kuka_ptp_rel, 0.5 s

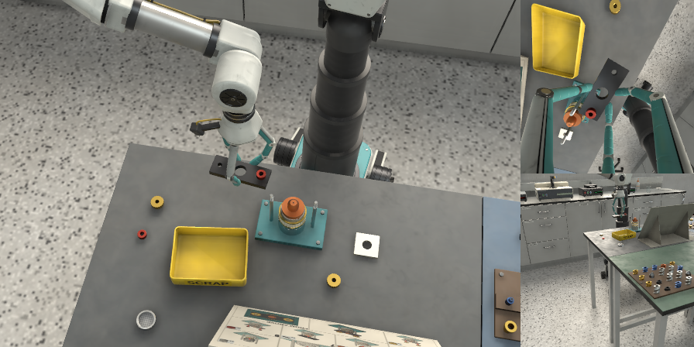R joints 91 47 -126 143 61 -69 -80, 336 -131 917, 0 1 -100, -100 -2 0, 39, tips 0 -38 199, 16 13 197, -15 13 197. Torso joints 477. Base. Camera 941 133 2065, -46 -17 -87, -33 94 -1

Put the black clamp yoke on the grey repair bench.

PTP_REL {A1 -12.49, A2 6.04, A3 2.10, A4 -5.27, A5 -10.17, A6 1.41, A7 -11.99}
GRIP(23.8)
